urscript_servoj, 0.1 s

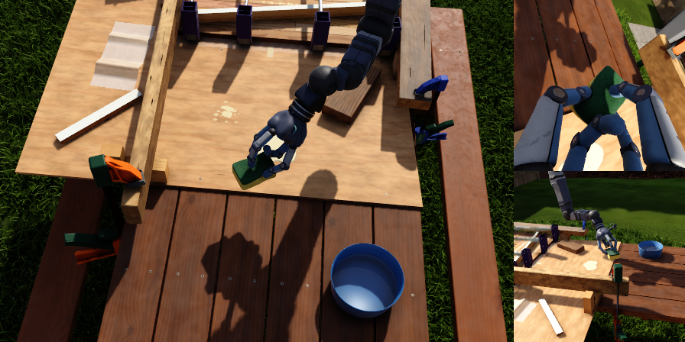R joints 21 9 98 34 -58 87, 433 -289 139, 52 -52 -68, -78 -61 -13, 41, tips 0 -28 148, 31 0 147, 0 29 149, 21 0 94. Torso joints 430. Base. Camera 1251 -257 1381, -54 -3 -84, -9 100 2
servoj([0.3670, 0.1558, 1.7168, 0.5938, -1.0164, 1.5202])
rq_move(185)
set_thumb([0.000, -0.028, 0.148])
set_index([0.031, 0.000, 0.147])
set_middle([0.000, 0.029, 0.149])
set_ring([0.021, 0.000, 0.094])
set_torso([0.430])
set_base([0.000, 0.000, 0.0000])

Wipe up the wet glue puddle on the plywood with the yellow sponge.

servoj([0.4442, 0.0057, 1.8476, 0.4558, -1.0250, 1.5769])
rq_move(209)
set_thumb([0.000, -0.023, 0.147])
set_middle([-0.001, 0.021, 0.147])
set_ring([0.021, 0.000, 0.095])
